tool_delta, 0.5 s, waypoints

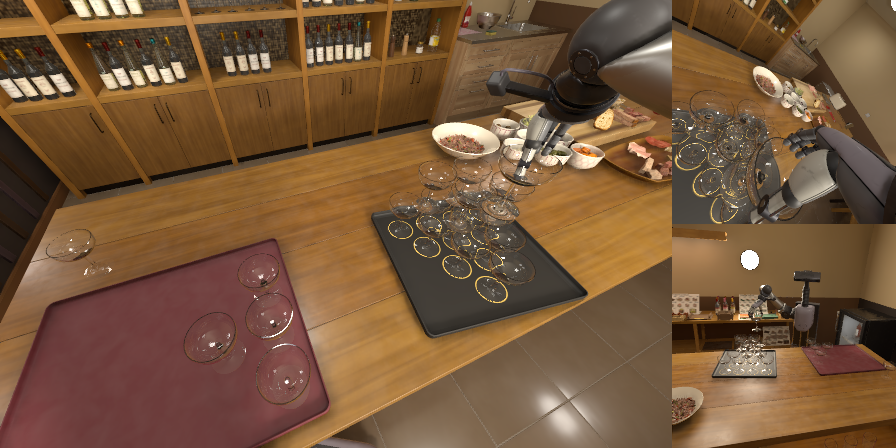R 307 232 368, -1 100 0, 61 1 79, 81, tips 9 -8 104, 18 86 104, 3 88 103, -11 86 101. Base. Camera 1500, 0 72 69, 100 0 0

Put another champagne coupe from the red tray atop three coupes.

R457542550499500546487t500513503i500497501m500495501r501496501 B500500500
